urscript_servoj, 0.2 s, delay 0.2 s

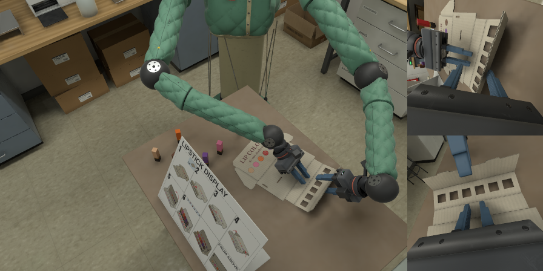R joints 77 8 -99 79 -123 31 29, 863 309 868, 40 65 -65, 85 -52 0, 22. L joints 60 37 -47 57 100 -108 -13, 901 369 906, -37 -60 -71, 37 61 -70, 55. Torso joints 699. Base. Camera 1461 97 1931, -58 -15 -80, -14 99 -8
servoj([1.3484, 0.1441, -1.7202, 1.3836, -2.1526, 0.5331, 0.5046]) # right
rq_move(205) # right
servoj([1.0394, 0.6396, -0.8212, 0.9928, 1.7506, -1.8926, -0.2243]) # left
rq_move(128) # left
set_torso([0.699])
set_base([0.000, 0.000, 0.0000])

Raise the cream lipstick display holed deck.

servoj([1.3478, 0.1363, -1.7326, 1.3703, -2.1323, 0.5413, 0.4923]) # right
servoj([1.0211, 0.6494, -0.8364, 1.0332, 1.7754, -1.8632, -0.2047]) # left
rq_move(129) # left
set_torso([0.696])
set_base([0.000, 0.000, 0.0004])
